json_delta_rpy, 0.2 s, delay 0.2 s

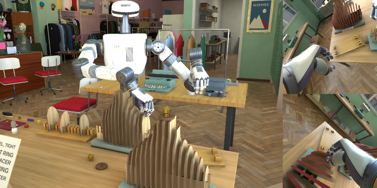R 578 160 211, -3 -3 -100, 25 97 -4, 2, tips 16 41 124, 21 58 125, 4 57 124, -10 40 67, -22 39 60. L 440 439 293, 0 0 -100, -98 -17 0, 23, tips 15 -28 124, 23 -66 126, 6 -66 125, -10 -40 66, -22 -39 60. Base. Camera 1792 227 637, -96 -7 -26, -7 100 -1

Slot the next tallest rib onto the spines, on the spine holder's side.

{"right": {"position": {"x": 0.9, "y": 1.1, "z": -4.4}, "rotation": {"roll": -5.9, "pitch": 1.5, "yaw": 0.2}, "grip": 0.00}}
